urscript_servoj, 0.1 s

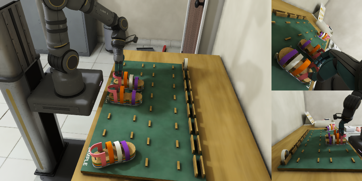R joints -64 -6 -26 133 -32 80 143, 292 59 97, 1 -2 -100, -1 -100 2, 29, tips 13 17 104, 17 59 105, 4 59 105. Torso joints 461. Base. Camera 448 -790 650, -8 79 -61, 99 10 1
servoj([-1.1200, -0.1060, -0.4556, 2.3243, -0.5585, 1.3984, 2.4946])
rq_move(164)
set_thumb([0.013, 0.017, 0.104])
set_index([0.017, 0.059, 0.105])
set_middle([0.004, 0.059, 0.105])
set_torso([0.461])
set_base([0.000, 0.000, 0.0000])

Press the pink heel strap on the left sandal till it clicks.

servoj([-1.1161, -0.1096, -0.4529, 2.3207, -0.5571, 1.4017, 2.4911])
set_thumb([0.014, 0.019, 0.104])
set_index([0.017, 0.059, 0.106])
set_middle([0.003, 0.061, 0.106])
set_torso([0.460])
